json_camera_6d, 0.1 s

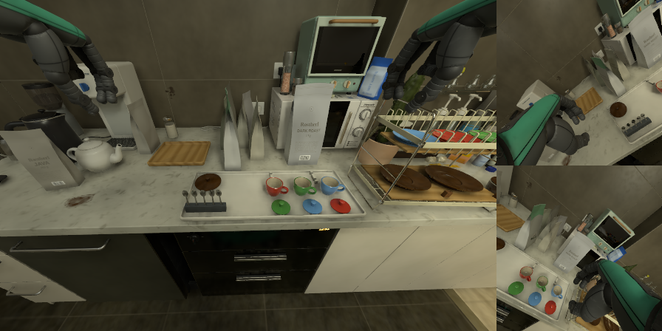R 252 -111 267, 0 70 72, 0 -72 70, 30, tips 15 24 125, 24 69 126, 6 69 125, -10 40 66, -22 39 59. L -248 -108 273, 0 70 72, 0 72 -70, 23, tips 15 -28 125, 23 -66 126, 6 -66 125, -10 -40 66, -21 -39 60. Base. Head 0 30. Camera 470, 0 -81 -59
{"right": {"position": [0.252, -0.111, 0.267], "rotation": [-1.000, 0.003, 0.001, -0.002, -0.715, 0.699], "gripper": 0.030, "thumb": [0.015, 0.024, 0.125], "index": [0.024, 0.069, 0.126], "middle": [0.006, 0.069, 0.125], "ring": [-0.010, 0.040, 0.066], "little": [-0.022, 0.039, 0.059]}, "left": {"position": [-0.248, -0.108, 0.273], "rotation": [1.000, 0.004, 0.003, -0.001, 0.717, -0.697], "gripper": 0.023, "thumb": [0.015, -0.028, 0.125], "index": [0.023, -0.066, 0.126], "middle": [0.006, -0.066, 0.125], "ring": [-0.010, -0.040, 0.066], "little": [-0.021, -0.039, 0.060]}, "base": [0.000, 0.000, 0.000], "head": [0.001, 0.519]}

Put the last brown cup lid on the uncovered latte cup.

{"right": {"position": [0.253, -0.111, 0.268], "rotation": [-1.000, 0.002, 0.001, -0.001, -0.715, 0.699], "gripper": 0.030, "thumb": [0.015, 0.024, 0.125], "index": [0.024, 0.069, 0.126], "middle": [0.006, 0.070, 0.125], "ring": [-0.010, 0.040, 0.066], "little": [-0.022, 0.039, 0.059]}, "left": {"position": [-0.247, -0.108, 0.273], "rotation": [1.000, 0.005, 0.003, -0.001, 0.717, -0.697], "gripper": 0.023, "thumb": [0.015, -0.028, 0.125], "index": [0.023, -0.066, 0.126], "middle": [0.006, -0.067, 0.125], "ring": [-0.010, -0.040, 0.066], "little": [-0.021, -0.039, 0.060]}, "base": [-0.001, 0.042, 0.001], "head": [0.002, 0.521]}
